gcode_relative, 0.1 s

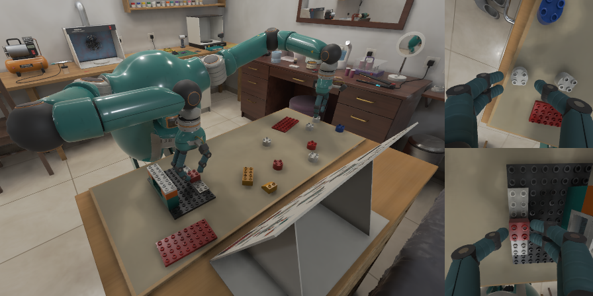R 416 -85 900, 2 -4 -100, -1 -100 4, 32, tips 0 -24 145, 12 25 146, -12 24 147. L 423 545 909, -1 3 -100, 34 -94 -3, 46, tips 0 32 145, 12 -31 146, -12 -31 146. Base. Camera 886 -332 1334, -66 50 -56, 62 79 -2

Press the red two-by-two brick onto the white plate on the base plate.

T1 G91 G1 X11.6 Y9.9 Z4.2 A0.0 B0.0 C-0.5 S47.4
T1 M100 (thumb) 0.0 -1.7 0.0
T2 G91 G1 X0.0 Y0.0 Z0.0 A0.0 B0.0 C0.0 S46.7
